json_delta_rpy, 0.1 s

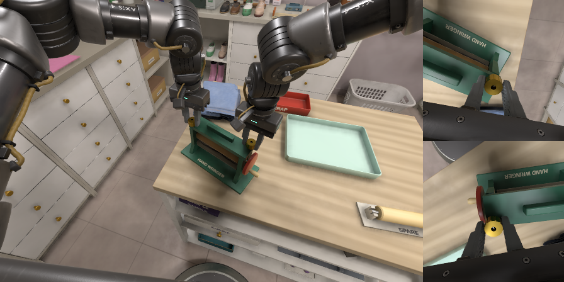R 489 -73 166, 0 0 -100, 46 89 0, 29. L 567 117 166, 0 0 -100, 34 94 0, 29. Base. Camera 127 8 587, 65 7 -76, 10 -99 0

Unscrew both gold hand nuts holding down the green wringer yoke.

{"right": {"rotation": {"roll": 0.0, "pitch": 0.0, "yaw": -7.4}, "grip": 0.40}, "left": {"position": {"x": -0.4, "y": -0.6, "z": 0.0}, "rotation": {"roll": 0.0, "pitch": 0.0, "yaw": -7.4}, "grip": 0.35}}
